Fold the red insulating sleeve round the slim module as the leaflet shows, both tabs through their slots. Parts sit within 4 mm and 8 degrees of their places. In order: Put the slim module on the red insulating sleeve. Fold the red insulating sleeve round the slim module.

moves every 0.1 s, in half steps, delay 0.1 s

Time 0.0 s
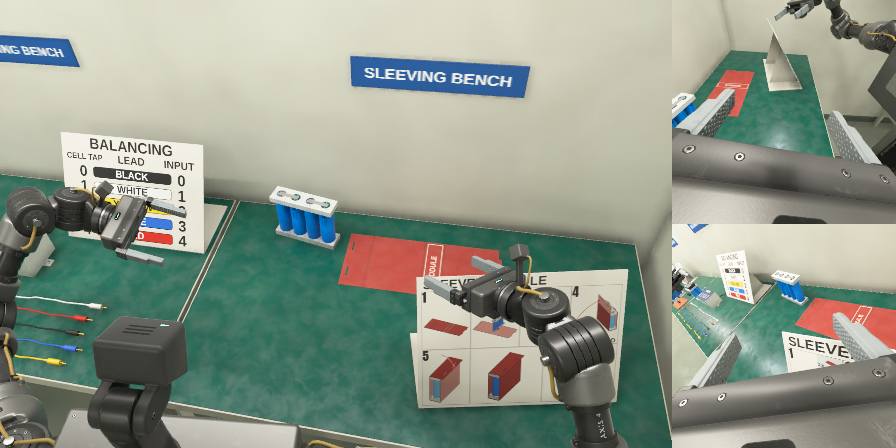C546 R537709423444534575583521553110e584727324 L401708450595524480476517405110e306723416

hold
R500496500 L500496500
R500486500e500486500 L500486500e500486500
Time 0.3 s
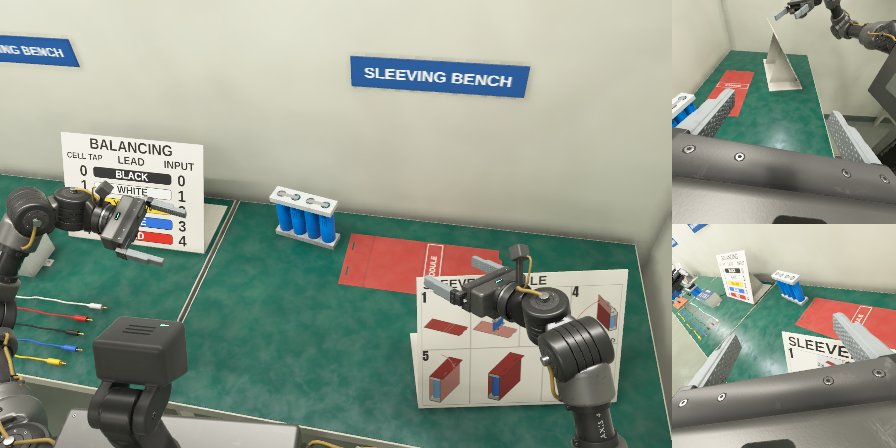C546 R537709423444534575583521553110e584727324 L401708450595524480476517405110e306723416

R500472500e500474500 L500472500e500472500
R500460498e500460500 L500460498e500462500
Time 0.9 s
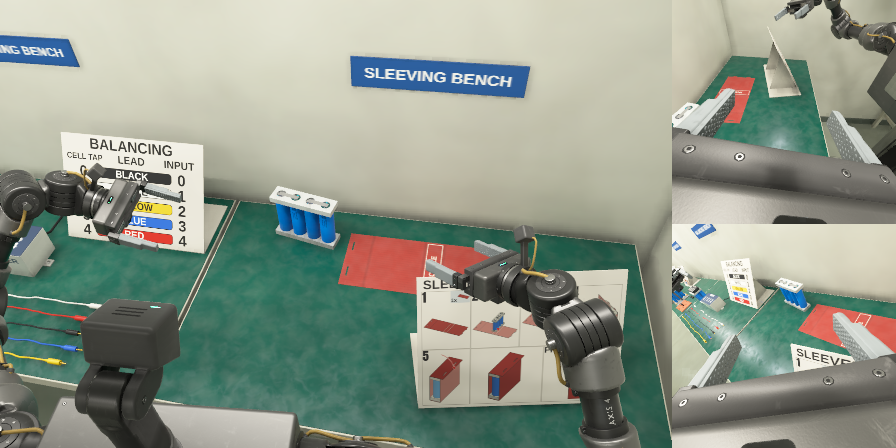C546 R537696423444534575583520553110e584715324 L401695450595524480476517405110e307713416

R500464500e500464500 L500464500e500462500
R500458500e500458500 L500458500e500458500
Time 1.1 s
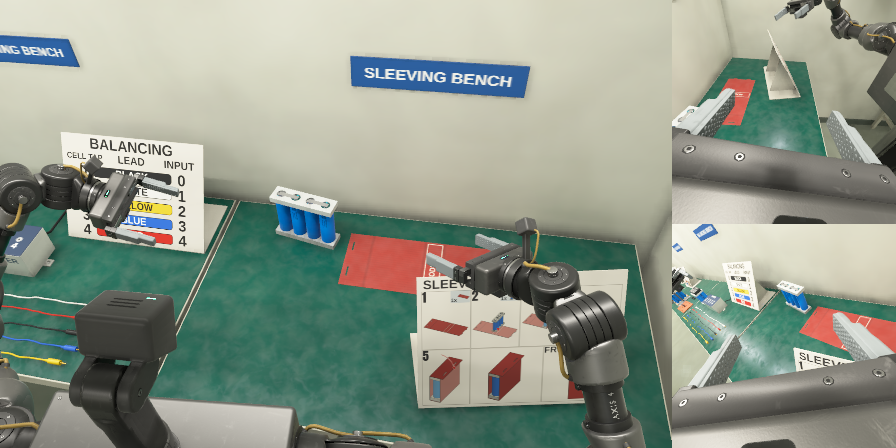C546 R537693423444534575583521553110e584711324 L401692450595524480476517405110e307708416

R498456500e500456500 L500456500e500456500
R498456500e500456500 L500456500e500456500
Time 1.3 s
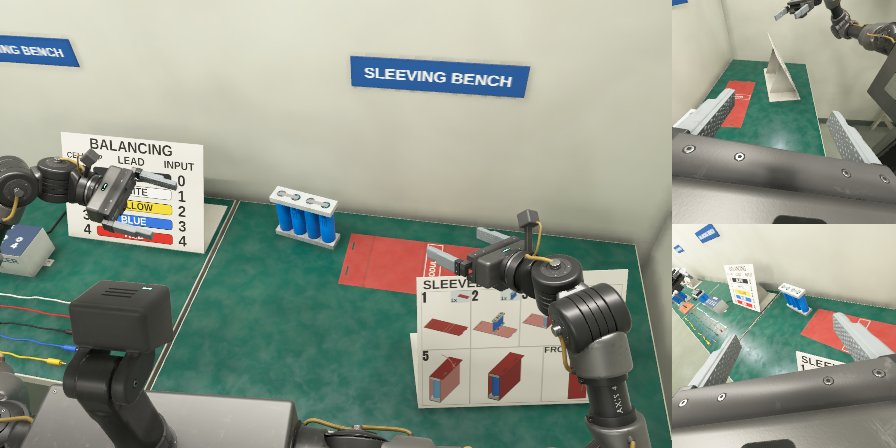C546 R537688423444534575582521553110e584707324 L401687450595524480476517405110e307704416

R500460500e500460500 L500458500e500458498
R500458500e500460500 L500458500e500458500
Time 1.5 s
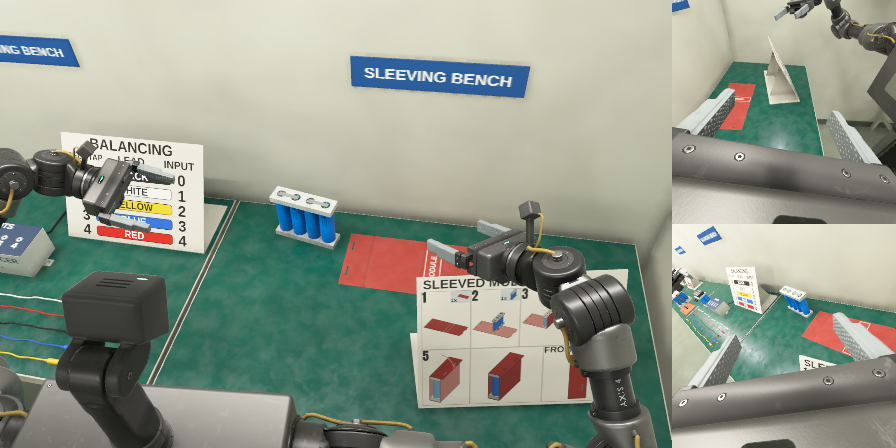C546 R537683423444534575583521553110e584702324 L401682450595524480476517405110e307700416

R500460500e500462500 L500460500e500460500
R500462498e500464500 L500462500e502464498
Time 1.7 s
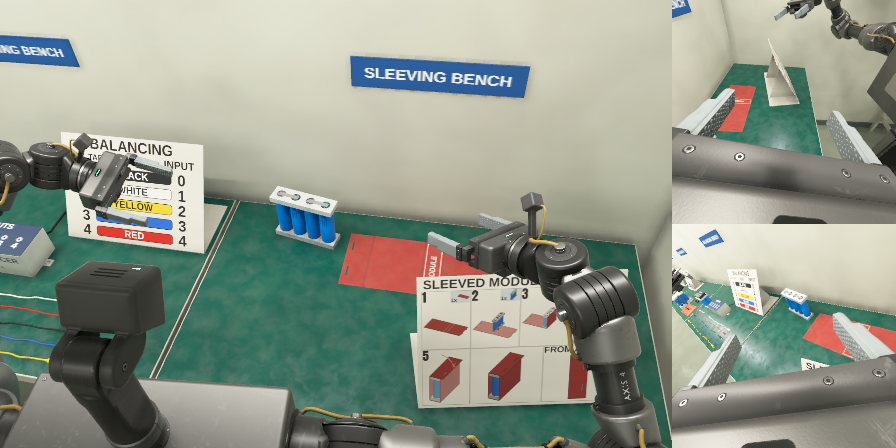C546 R537680423444534575583521553110e584698324 L401679450595524480476517405110e307695416

R500462498e500464500 L500464498e500464500
R500468500e498470502 L500468498e498466498
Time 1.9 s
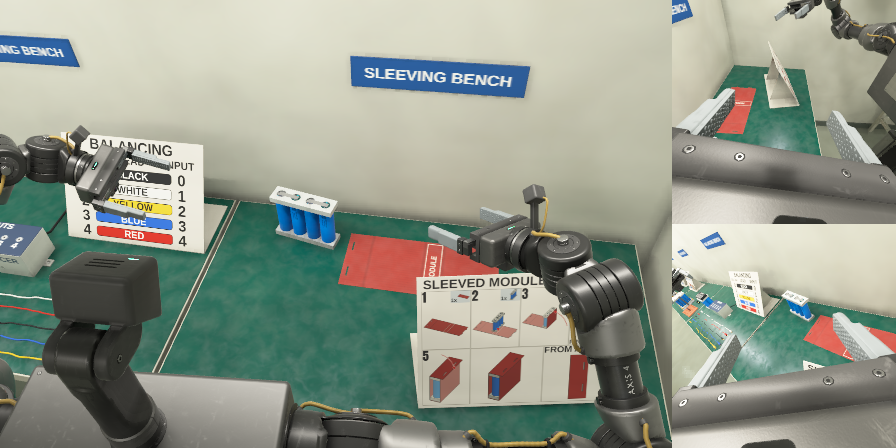C546 R537675423444534575582521553110e584694324 L401674450595524480476517405110e307691416

R500480500e498480502 L498478500e498474498
R500492500e499494504
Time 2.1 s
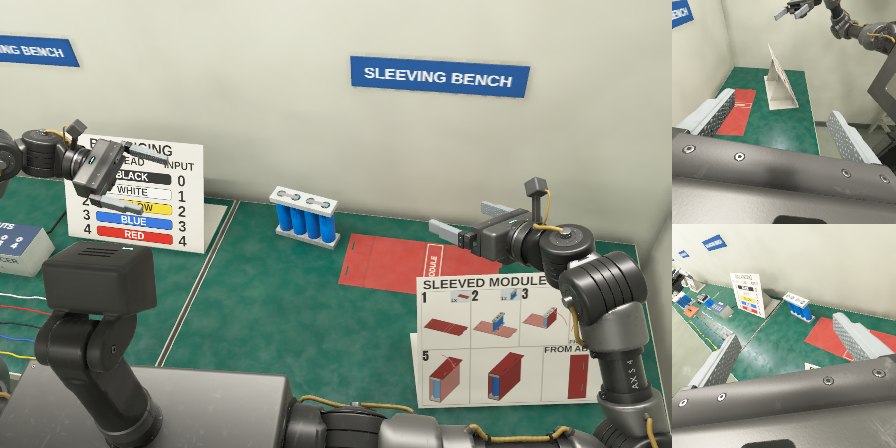C546 R537672423444534575582521553110e584690324 L401671450595524480476517405110e307687416

Re500496502
hold
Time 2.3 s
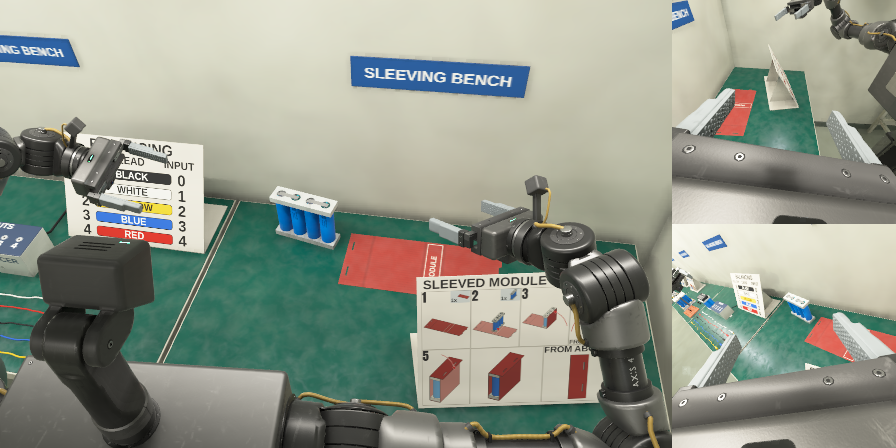C546 R537672422443534575582521553110e584690324 L401671450595524480476517405110e306686416

hold
hold
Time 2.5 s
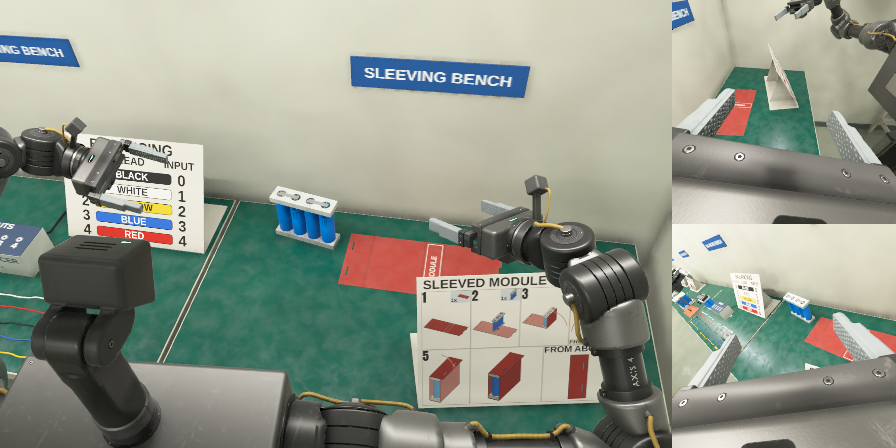C546 R537672423444534575582521553110e584690324 L401671451595524480476517405110e306686416

hold
B500500495
B500500483
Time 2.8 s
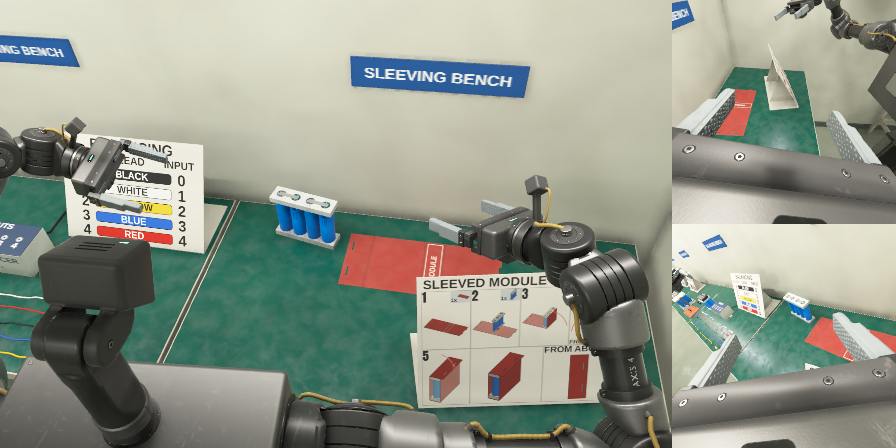C546 R537672423444534575582521553110e584689324 L401671450595524480476517405110e306686416

B500500467
R504500497 L506500499 B501500453
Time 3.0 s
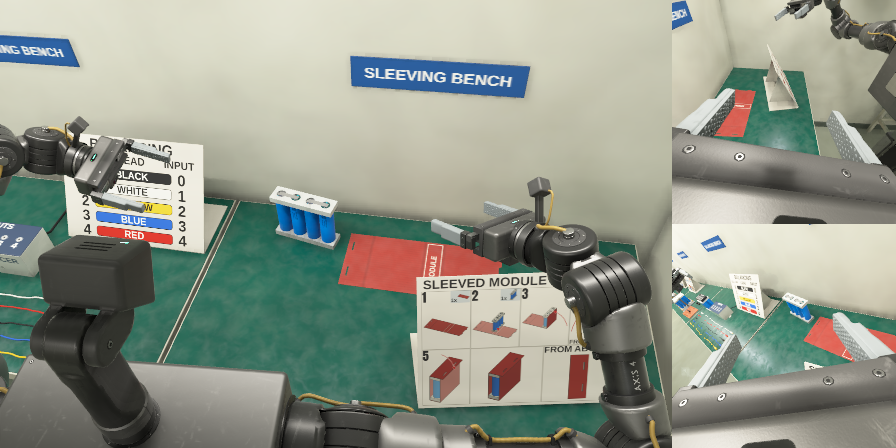C546 R539672420445534576584521551110e584689321 L403671451595524478474517405110e308686418

R507500494 B501500442
L508498498 B501500434
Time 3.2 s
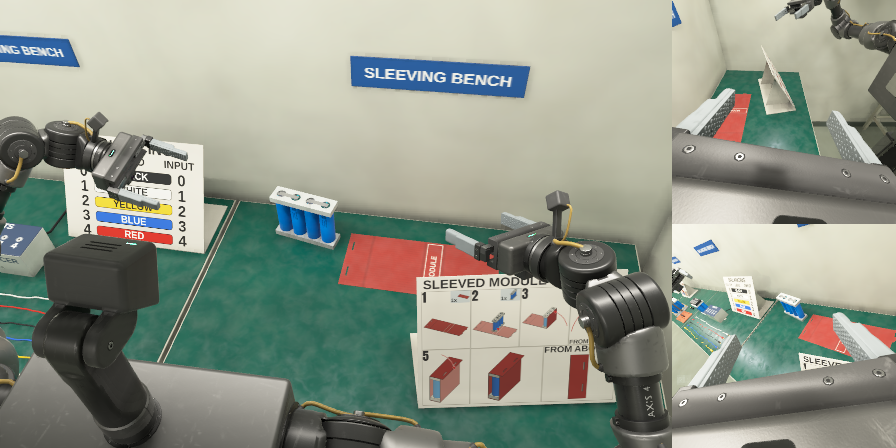C546 R546671413450534580587520545110e584689310 L412671452593524472467517407110e316686426

B501500429
B501500428
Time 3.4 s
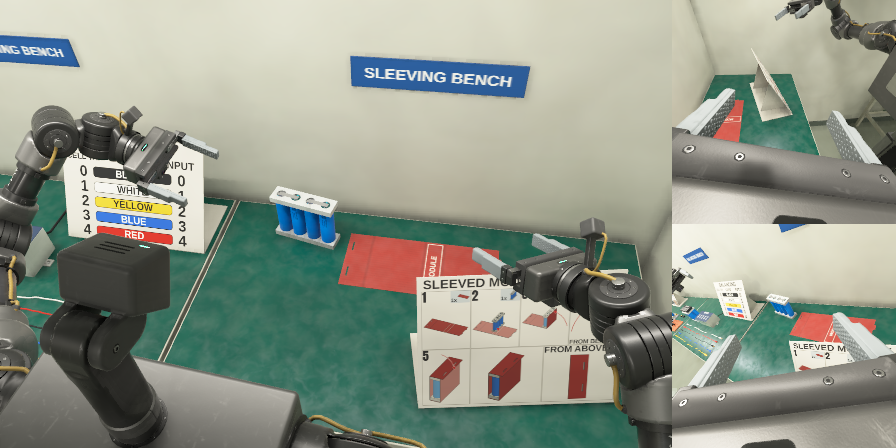C546 R556672400458534584591521537110e583690295 L427671453590524463458517411110e328686436

L497500499 B500500430
B500500438
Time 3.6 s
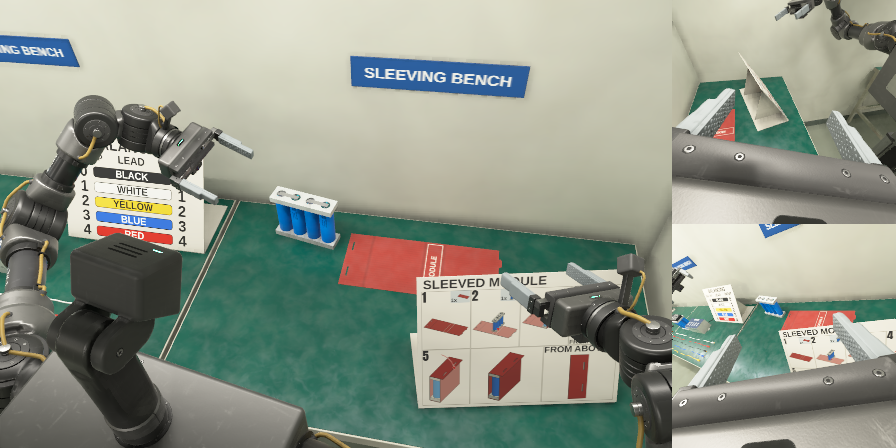C546 R564672385468534588594521526110e580690278 L442670452585524453449517416110e342686446

B501500447
B501500459
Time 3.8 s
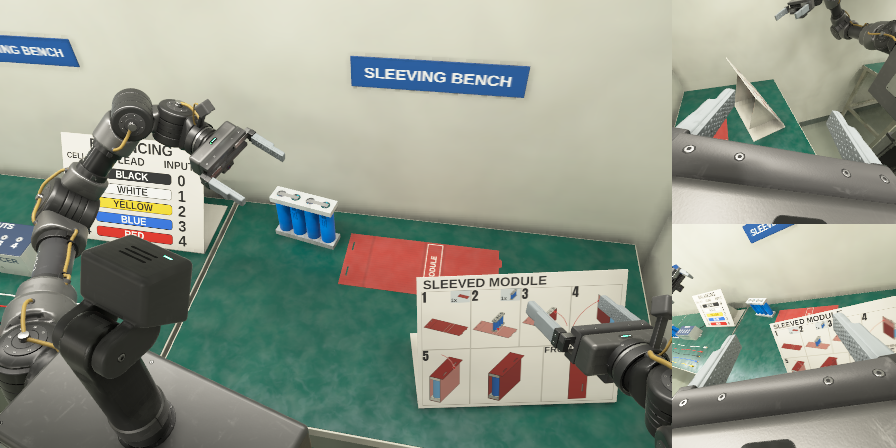C546 R571672371476534591596521517110e576690263 L455671449580524445441517421110e355686453

R498500504 B500500474
L495500504 B501500489
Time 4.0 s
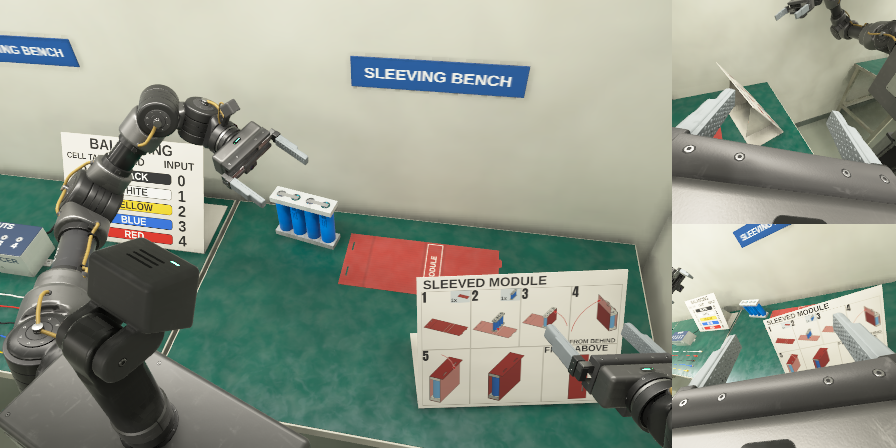C546 R574672361483534593597521511110e572690253 L464670446576524440436517425110e364686458

R495498504 B508500498
R496498505 L495500504 B520500501
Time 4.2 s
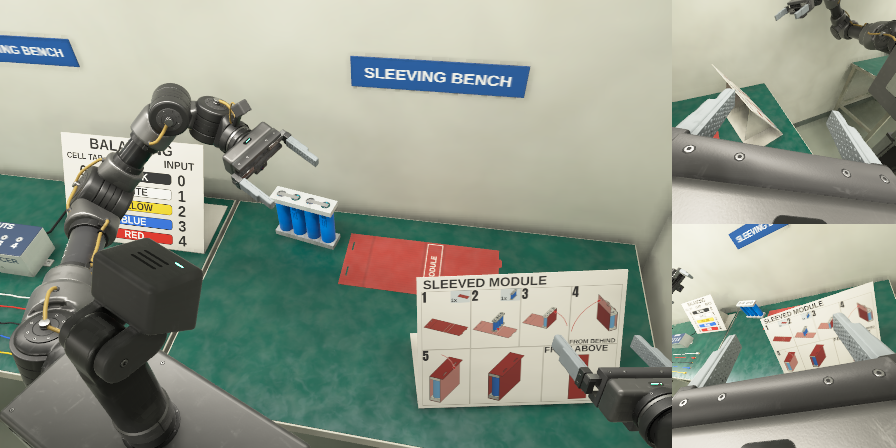C546 R575672358485534593597521509110e571690250 L467671446575524438434517427110e367686459

B534500501
B546500500
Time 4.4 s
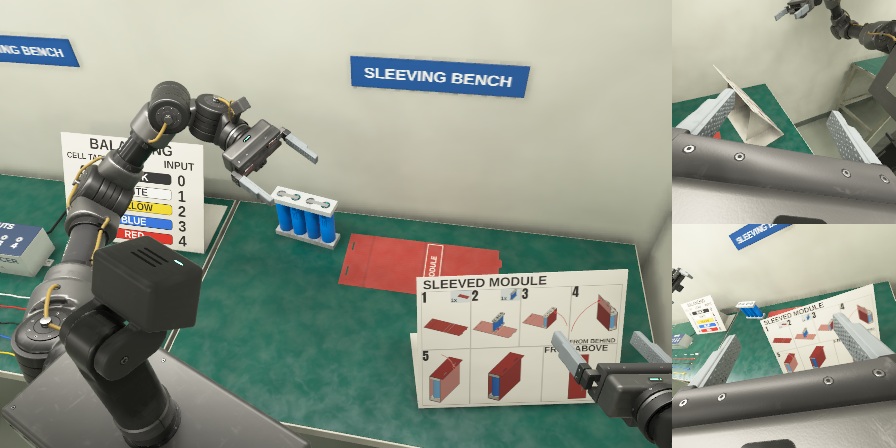C546 R576671360485533593598520509110e573690253 L467670448575524439434518427110e369686462

B555500500
B560500500
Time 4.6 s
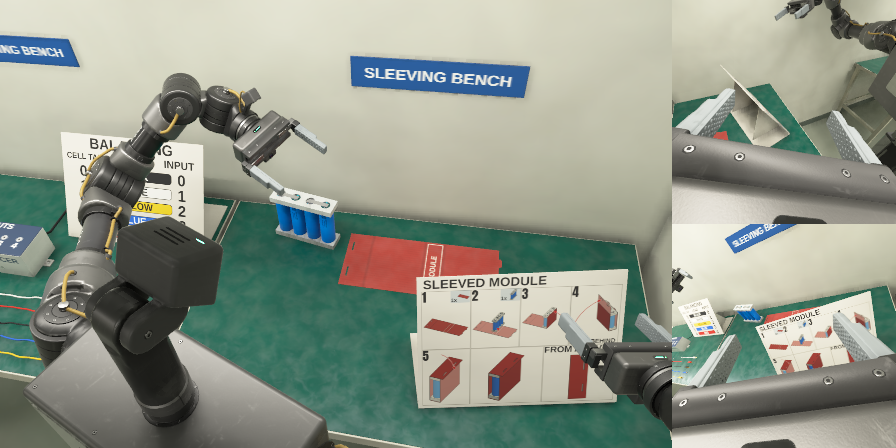C546 R581671369485534593598520509110e578690261 L473670457575524439435517426110e374686470

B560500499
B557500499
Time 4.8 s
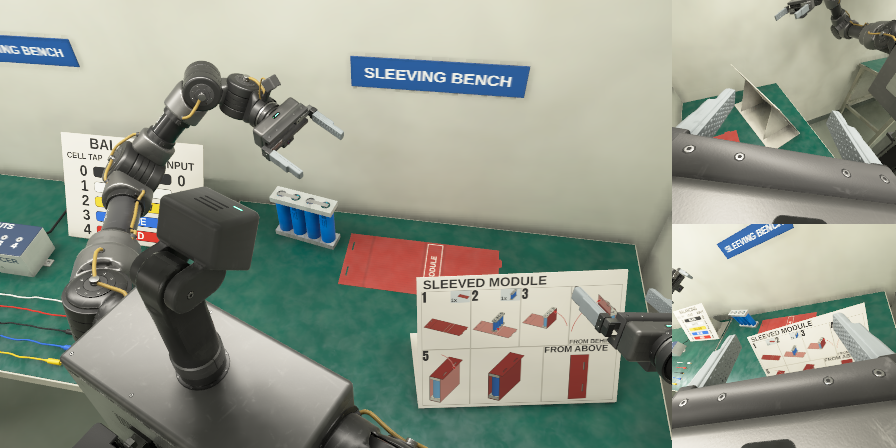C546 R590672381484534593597521509110e585690272 L481671468575524439434517426110e381686481

B550500499
B540500500
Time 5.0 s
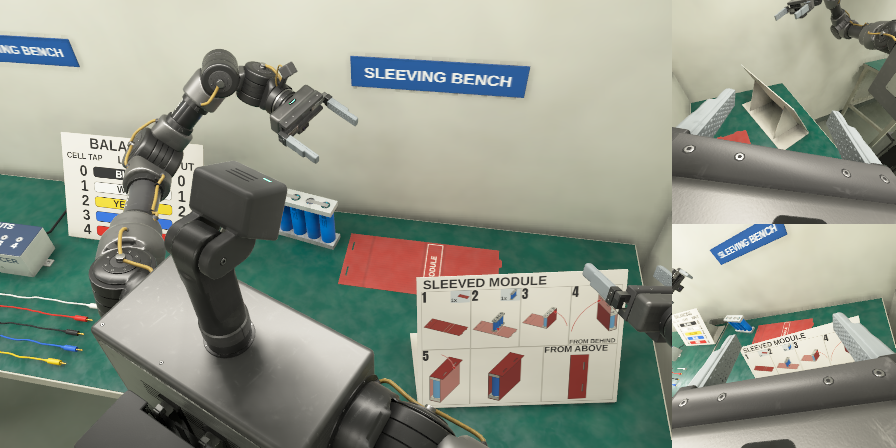C546 R596672391485534593597521509110e592689282 L488671479575524438434517427110e388686491

B526500500
B511500501
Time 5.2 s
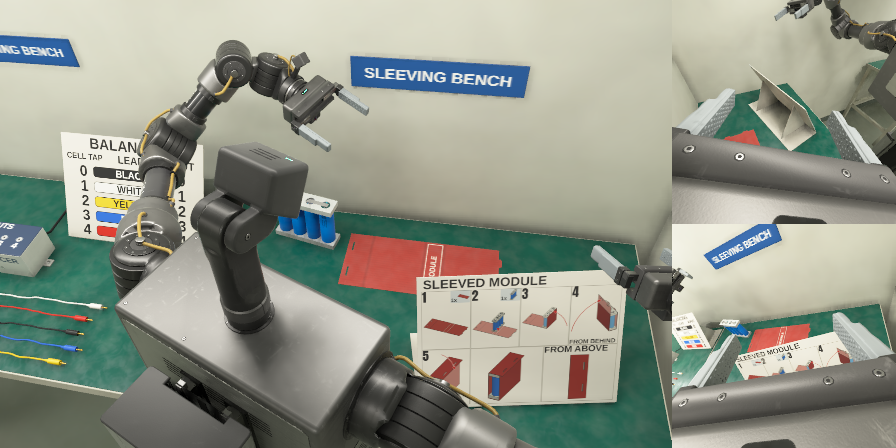C546 R602672399485534593597521509110e597689290 L494671487575524438434517427110e393686499

B503500508
B500500523
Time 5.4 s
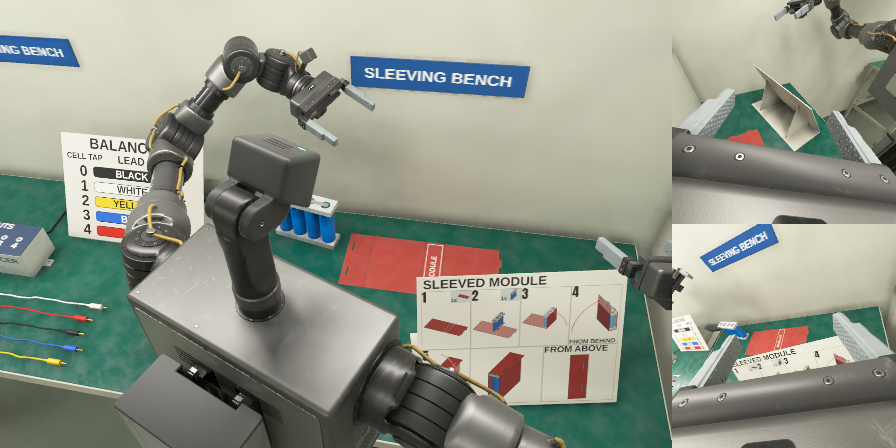C546 R604672402484534593597521509110e599689292 L496671490575524438434516427110e395686501

L493498498 B500500541
R500502510 B500500555
